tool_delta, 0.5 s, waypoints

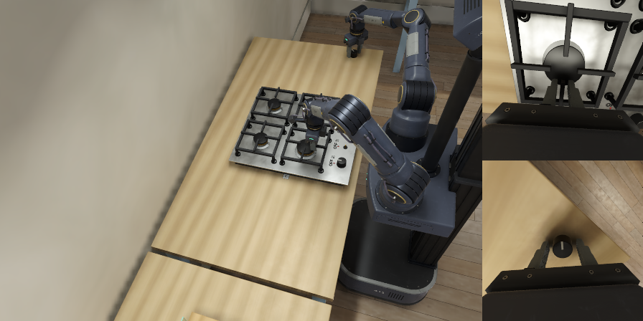R 420 1343 1643, 0 100 1, 90 0 44, 52. L 145 1265 1001, 0 100 0, 32 0 95, 19. Base. Camera 2180, -9 80 60, 99 12 0

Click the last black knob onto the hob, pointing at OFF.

R499499492500500499468 L500499493500500499507 B500500500
